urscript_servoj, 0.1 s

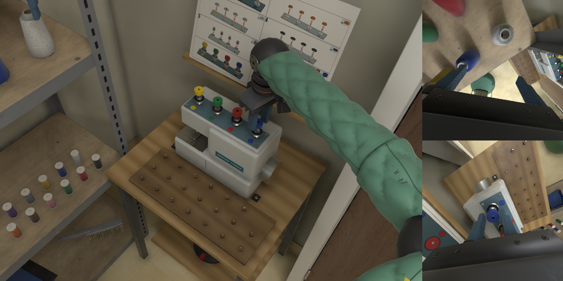R joints 115 61 -120 86 102 -83 168, 831 -557 974, 0 0 -100, -55 84 0, 33. L joints 120 14 -104 64 -62 97 -132, 902 -9 1260, 0 0 -100, 0 -100 0, 110. Torso joints 584. Camera 178 -373 1715, 63 -6 -78, -7 -100 2
servoj([2.0155, 1.0622, -2.0994, 1.5007, 1.7864, -1.4419, 2.9297]) # right
rq_move(179) # right
servoj([2.0969, 0.2513, -1.8124, 1.1251, -1.0764, 1.6958, -2.2970]) # left
rq_move(0) # left
set_torso([0.584])

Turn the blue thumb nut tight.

servoj([2.0185, 1.0611, -2.1032, 1.5001, 1.7897, -1.4415, 2.8733]) # right
rq_move(160) # right
servoj([2.0974, 0.2522, -1.8122, 1.1263, -1.0763, 1.6956, -2.2967]) # left
